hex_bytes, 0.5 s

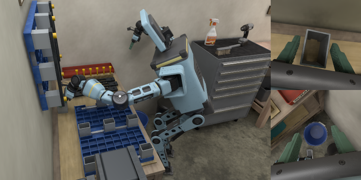R -2 746 1804, -37 93 4, 11 0 99, 61. L -449 886 1129, -60 79 -13, -22 0 98, 62. Base. Camera 974, 3 56 83, 100 -5 0

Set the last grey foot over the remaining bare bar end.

8008008008008008007297B680285980080080082D800800800
